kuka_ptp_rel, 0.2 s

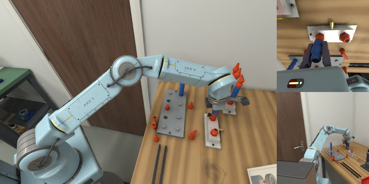R joints 3 63 -43 58 -121 -72 21, 716 -253 96, 14 -12 -98, -66 -75 0, 25. Torso joints 586. Camera 263 -406 633, 35 64 -69, 81 -57 -12

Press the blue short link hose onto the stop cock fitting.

PTP_REL {A1 0.06, A2 0.62, A3 0.08, A4 -0.09, A5 0.12, A6 0.53, A7 -0.25}
GRIP(0.0)
